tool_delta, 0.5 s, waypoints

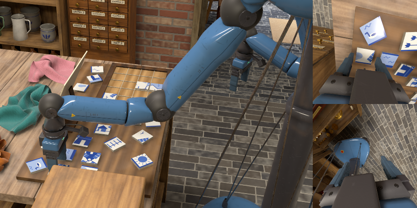R 393 922 1555, 0 100 0, 57 0 82, 94. L -265 935 1025, 0 100 0, 14 0 99, 66. Base. Camera 983, 3 56 83, 100 -5 0

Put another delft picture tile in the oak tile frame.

L499500516500500500478 B500500500
